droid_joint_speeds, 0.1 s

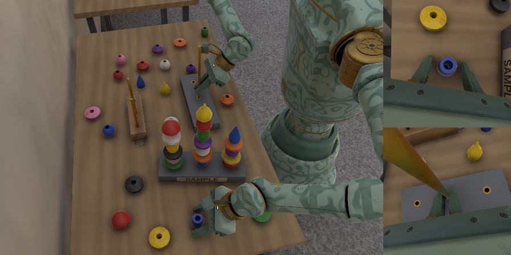R joints 107 8 -120 120 66 -93 146, 465 9 80, 64 11 -76, 16 -99 -1, 9. L joints 91 86 -113 107 53 -26 51, 498 462 24, 63 -7 -77, -11 -99 0, 54. Torso joints 246. Base. Camera 529 777 826, -3 -62 -78, -100 6 0

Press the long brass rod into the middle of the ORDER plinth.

[0.00, 0.00, 0.00, 0.00, 0.00, 0.00, 0.00, 1.00, 0.00, 0.00, 0.00, 0.00, 0.00, 0.00, 0.00, 0.51, 0.000, 0.000, 0.000, 0.00]
